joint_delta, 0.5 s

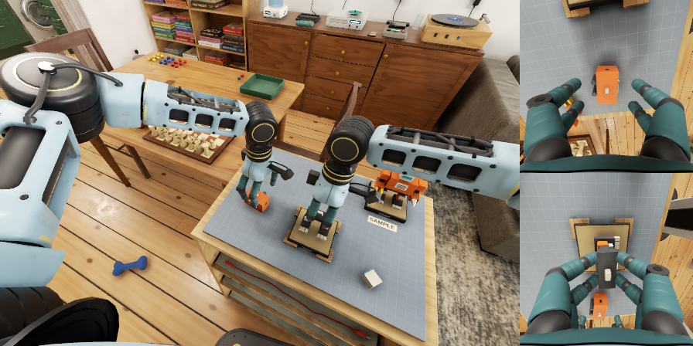R joints 96 26 -103 98 99 -80 -98, 431 -50 109, -9 2 -100, -98 19 9, 18, tips 19 -16 129, 19 18 131, -19 18 131, -19 -16 130. L joints 105 30 -118 97 101 -69 41, 481 119 91, 0 0 -100, -94 34 0, 67, tips 19 42 131, 19 -42 131, -19 -42 131, -19 42 131. Torso joints 676. Base. Camera 130 21 574, 64 17 -75, 26 -97 0

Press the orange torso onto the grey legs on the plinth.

R483508493500488517485485t500539473i500447443m500447442r500550447 L445483479471461547502488t500492500i500506500m500506500r500495500 T501 B500500500
